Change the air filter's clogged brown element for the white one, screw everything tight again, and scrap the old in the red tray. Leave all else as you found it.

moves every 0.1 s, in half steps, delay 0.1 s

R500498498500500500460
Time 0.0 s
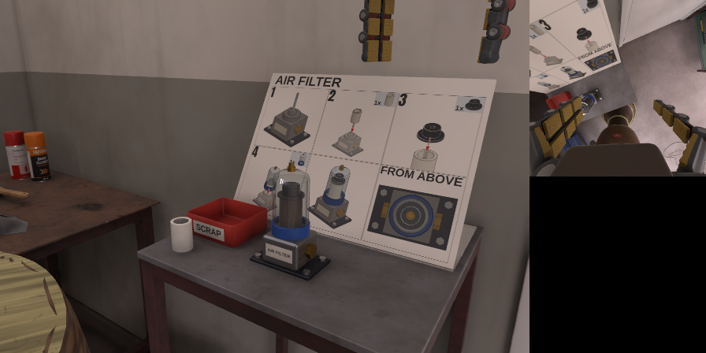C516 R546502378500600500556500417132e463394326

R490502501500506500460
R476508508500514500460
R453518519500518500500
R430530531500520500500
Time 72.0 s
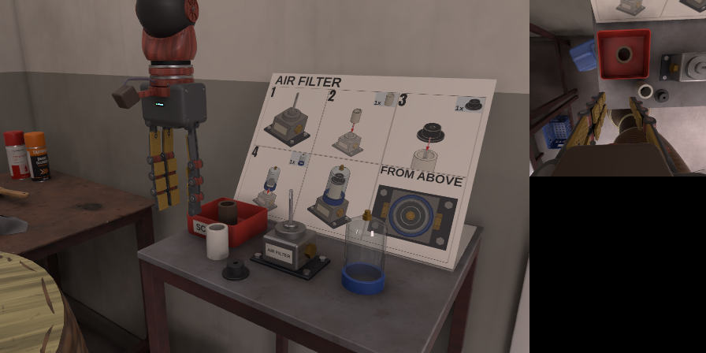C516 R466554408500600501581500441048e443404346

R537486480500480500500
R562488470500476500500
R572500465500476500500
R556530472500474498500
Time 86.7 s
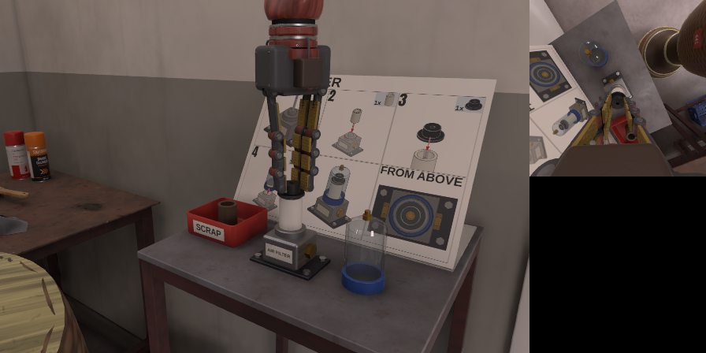C516 R509542396500600500401500483024e458402338

R500500498502618500500
R500500498500612500500
R500500498500574500500
R500500498500532500500
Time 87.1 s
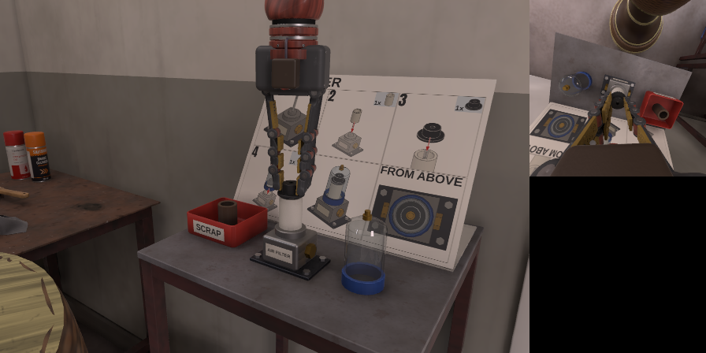C516 R509542396500600500409500542024e458402338

hold
hold
R500496498
hold
hold
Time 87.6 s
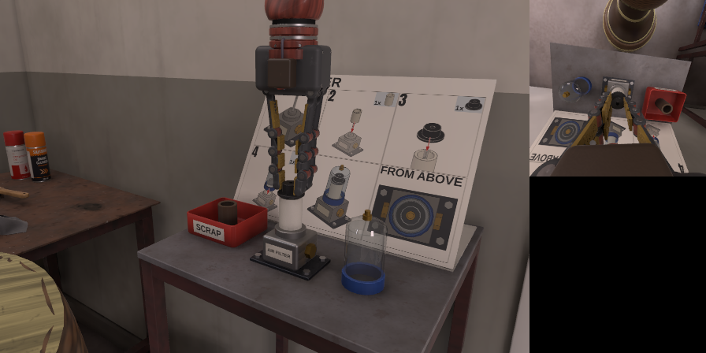C516 R509542396500600500411500545024e458402338

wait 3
R500496496
hold
R500496496500500500510
R500496498500500500509
R500498498
R500498498502498500500
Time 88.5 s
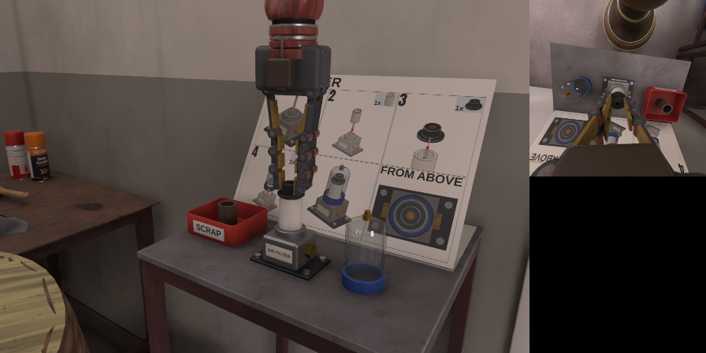C516 R509542396500600500411500545025e458402338

hold
R498496496500490500500
R498496498500480500500
R500496498500452500500
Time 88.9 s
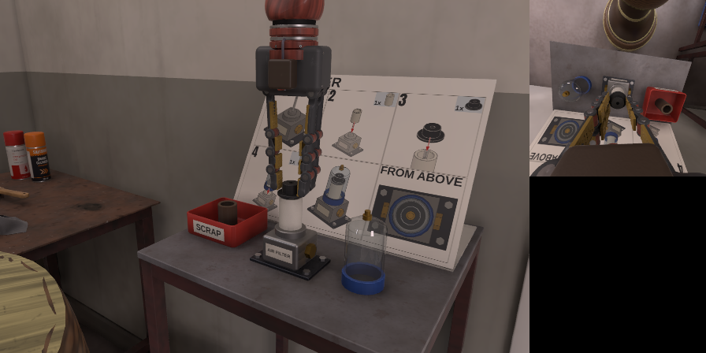C516 R509542396500600501408500539033e458402338

R500496498500416500500
R500496496500392500500
R500496496500384500500
R500498496500384500500
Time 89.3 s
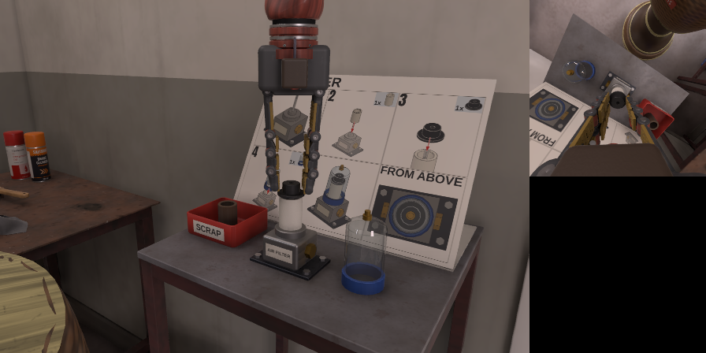C516 R509542396500600500401500483033e458402338

R500498498500384500500
R498498498500384500500
R498496498502384500500
R500496496502384500500
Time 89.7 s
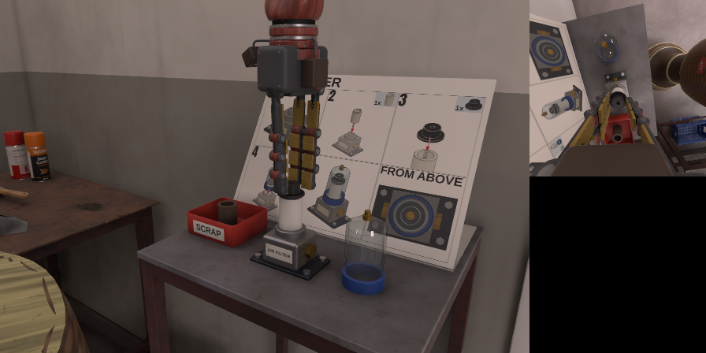C516 R509542396500600500445501417033e457402338

R500496496500384500500
R500496496500384500500
R500498498500384500500
R500498498500384500500
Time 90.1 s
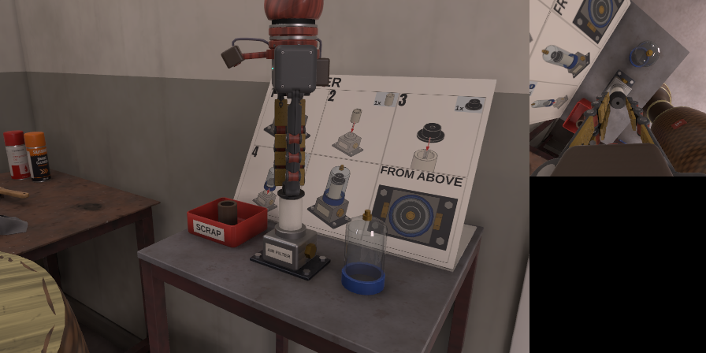C516 R509542396500600501522501403033e458402338

R500498496500384500500
R500496496500384500500
R500496496500384498500
R500496498500384498500
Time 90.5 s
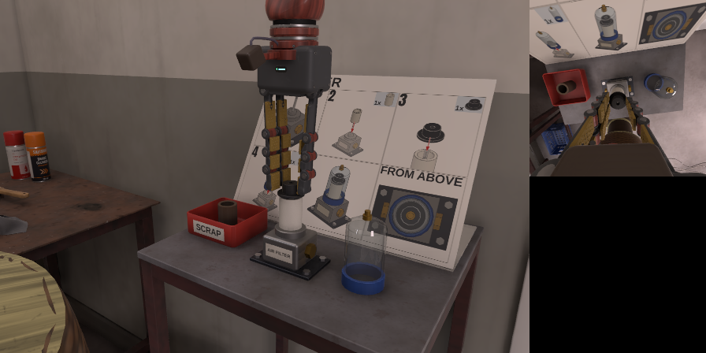C516 R509542396500600501591500458033e458402338

R498496498500384500500
R500496498500384500500
R500498498500384500500
R500498496500384500500
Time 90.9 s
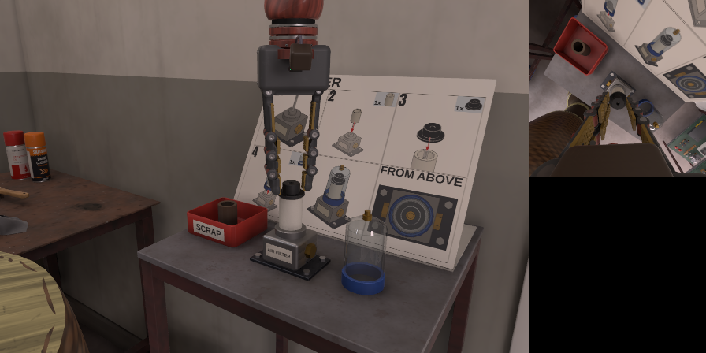C516 R509542396500600500596499527033e458402338

R498496496500384500500
R500496496502384500500
R500496498502384500500
R500498498500384500500
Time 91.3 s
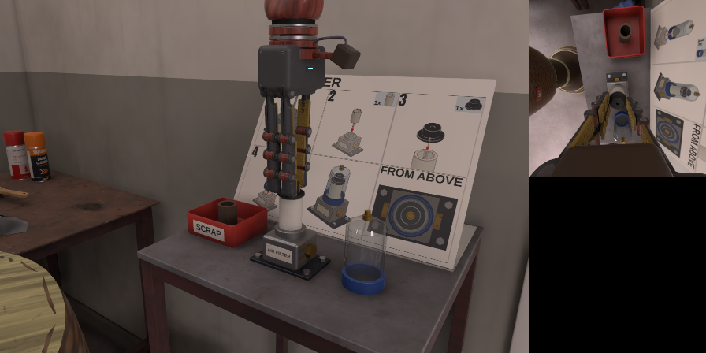C516 R509542396500600501537499593033e458402338

R500496498500384500500
R498496498500384500500
R498496496500384500500
R498498496500412500500
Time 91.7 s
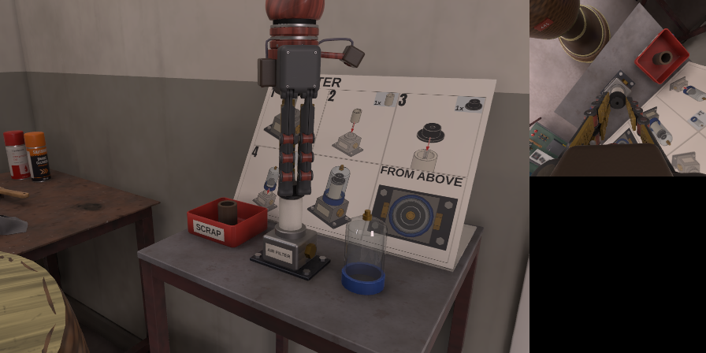C516 R509542396500600500458500591033e458402338

R500498496502456500500
R500496498502488500500
hold
hold
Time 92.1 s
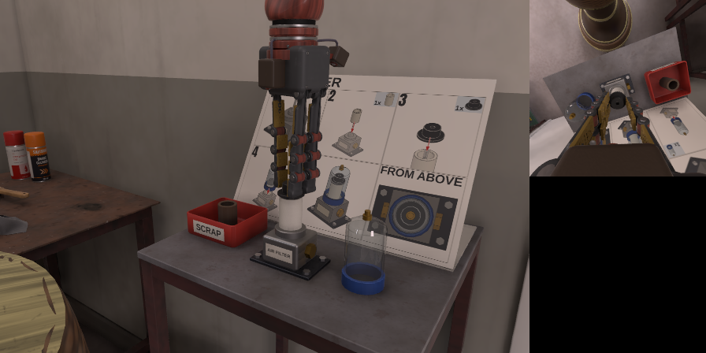C516 R509542396500600501441499581033e457402338

R500498496500500500482
hold
hold
R500496498
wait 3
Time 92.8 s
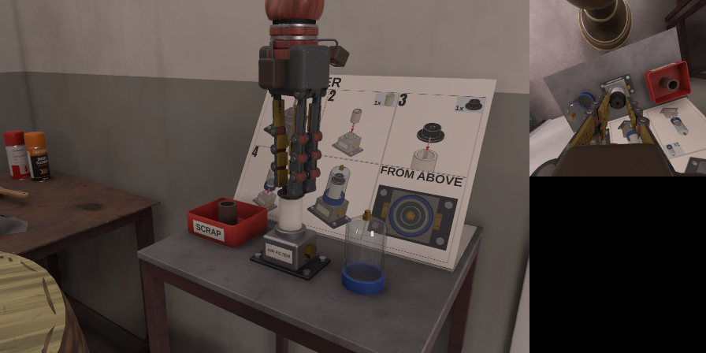C516 R509542396500600501441499581033e458402338

hold
hold
hold
hold
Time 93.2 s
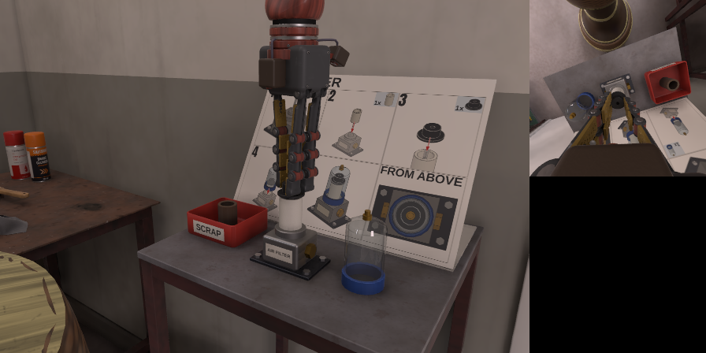C516 R509542396500600501441499581024e458402338

hold
R498496498500512500500
R498496496500552500500
R500496496500592500500
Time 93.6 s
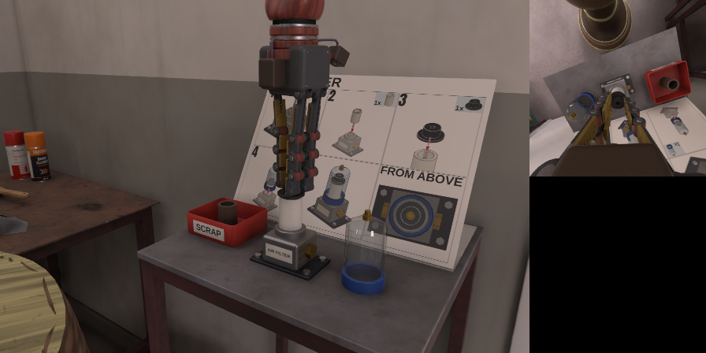C516 R509542396500600501452499588024e458402338

R500496496500614500500
R498496496500618500500
R498496498500618500500
R498496498500618500500
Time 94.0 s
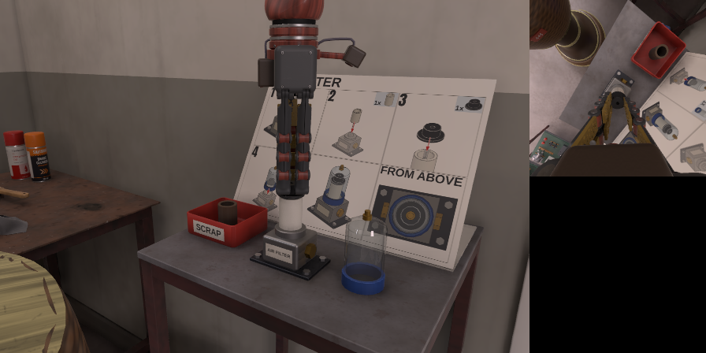C516 R509542396501600501520499598024e457402338

R498496498500620500500
R498496498500620502500
R498496498500618502500
R498496498500618500500
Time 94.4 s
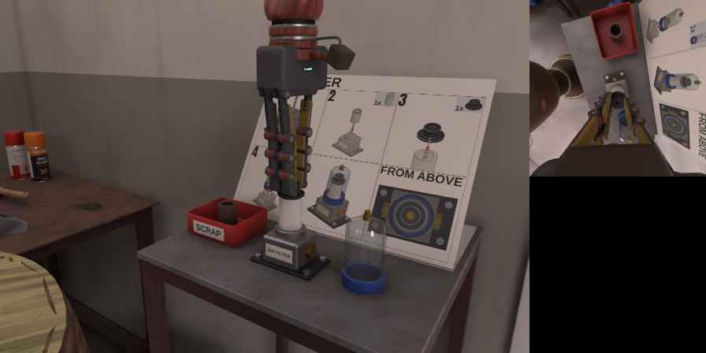C516 R509542396501600501586499551024e457402338

R498496498500620500500
R498496498502620502500
R498496498502618500500
R498496498502618500500
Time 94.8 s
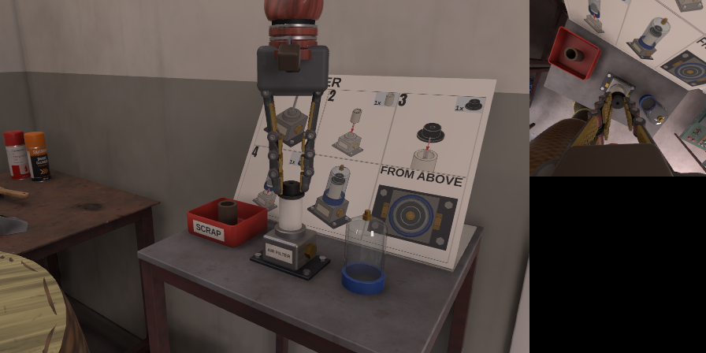C516 R509542396501600500596500471024e457402338

R500496498502618502500
R500496498502620500500
R500496498502620500500
R500496498502620500500
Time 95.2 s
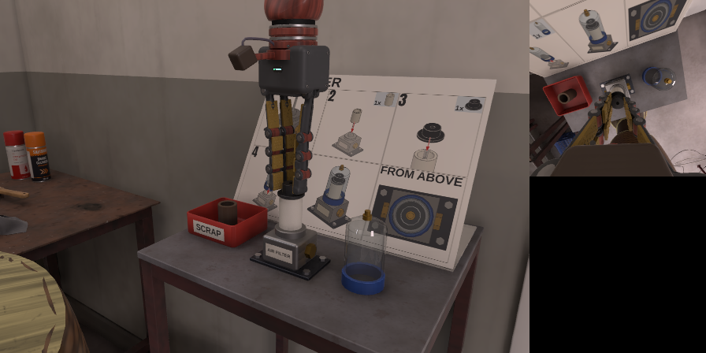C516 R509542396501600500543500410024e457402338

R500496498502618502500
R500496498502618500500
R500496498502618500500
R500496498500620500500
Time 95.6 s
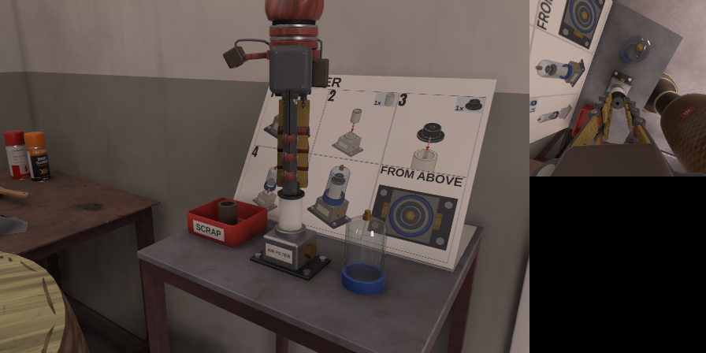C516 R509542396500600500462500407024e458402338

R500496498500620500500
R500498498500618500500
R500498498500618500500
R500498498500618500500
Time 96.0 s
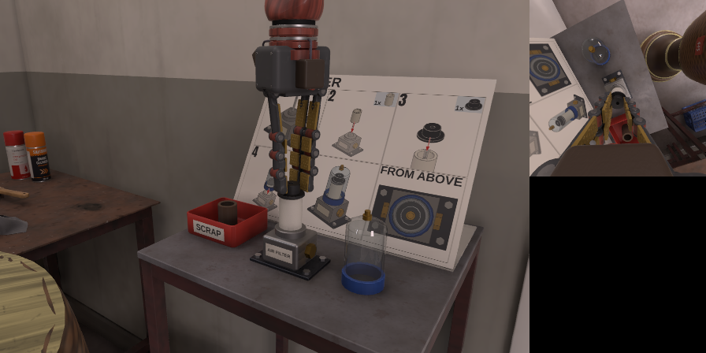C516 R509542396500600500406500465024e458402338

R500498498500620500500
R500498498500608500500
R500498496500568500500
hold
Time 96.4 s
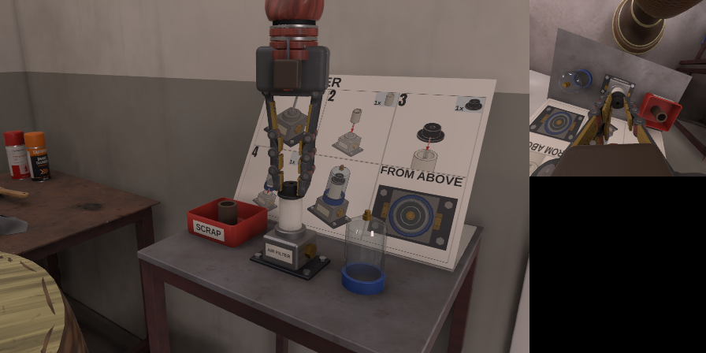C516 R509542396500600501409500541024e458402338

R500496496500504500500
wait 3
R500496496500500500510
R500496496500500500509
R500496496500498500500
R500496496500494500500
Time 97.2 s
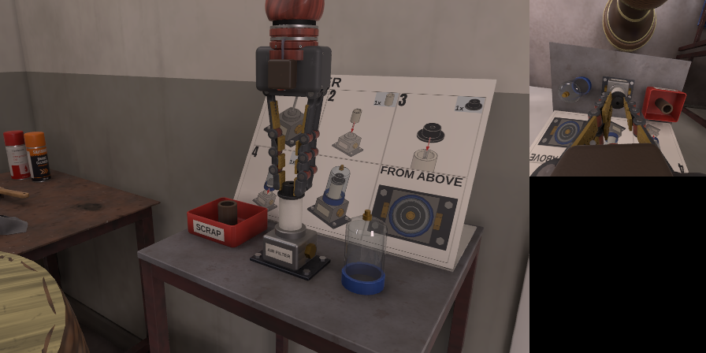C516 R509542396500600501411500545024e458402338

R500496496500486500500
R500496496500472500500
R500496496500438498500
R500498498500404498500
